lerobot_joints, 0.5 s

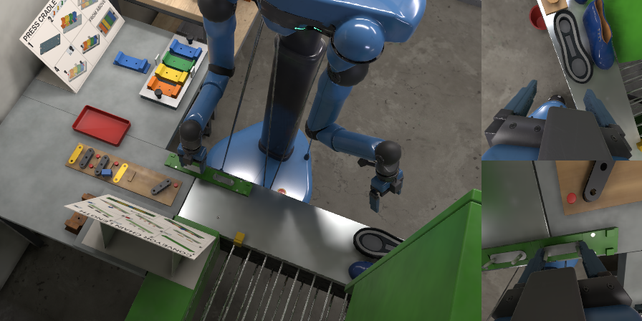R joints -13 -12 117 1 -99 4, 374 -144 34, 10 5 -99, 17 -99 -3, 69. L joints 69 -9 143 0 -113 0, 195 511 195, 13 35 -93, 93 -36 0, 94. Torso joints 655. Base. Camera 930 333 1589, -39 -20 -90, -51 86 4
{"right_j1.pos": -12.7, "right_j2.pos": -11.8, "right_j3.pos": 117.4, "right_j4.pos": 1.3, "right_j5.pos": -99.4, "right_j6.pos": 3.5, "right_grip.pos": 73, "left_j1.pos": 68.5, "left_j2.pos": -8.6, "left_j3.pos": 143.3, "left_j4.pos": -0.4, "left_j5.pos": -113.0, "left_j6.pos": 0.0, "left_grip.pos": 100, "t1.pos": 654.8, "forward.pos": 0.0, "left.pos": 0.0, "turn_left.pos": 0.0}

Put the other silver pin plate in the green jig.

{"right_j1.pos": -12.4, "right_j2.pos": -11.6, "right_j3.pos": 116.7, "right_j4.pos": 1.0, "right_j5.pos": -99.8, "right_j6.pos": 3.0, "right_grip.pos": 63, "left_j1.pos": 68.4, "left_j2.pos": -8.6, "left_j3.pos": 143.5, "left_j4.pos": -0.4, "left_j5.pos": -113.0, "left_j6.pos": 0.1, "left_grip.pos": 100, "t1.pos": 654.8, "forward.pos": -0.1, "left.pos": -0.1, "turn_left.pos": 0.0}
